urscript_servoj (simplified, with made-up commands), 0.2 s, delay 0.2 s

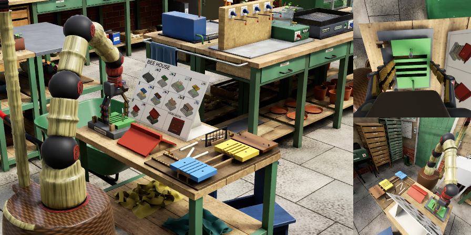R joints -37 23 9 93 0 55 -55, 515 368 49, -1 0 -100, 100 2 -1, 99. Torso joints 52. Base. Camera -760 -1544 952, 60 71 -37, 76 -65 -1
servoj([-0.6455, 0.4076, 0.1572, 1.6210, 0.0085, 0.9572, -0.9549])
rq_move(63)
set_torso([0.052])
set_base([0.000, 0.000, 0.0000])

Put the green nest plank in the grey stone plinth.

servoj([-0.6453, 0.4088, 0.1566, 1.6191, 0.0086, 0.9592, -0.9542])
rq_move(43)
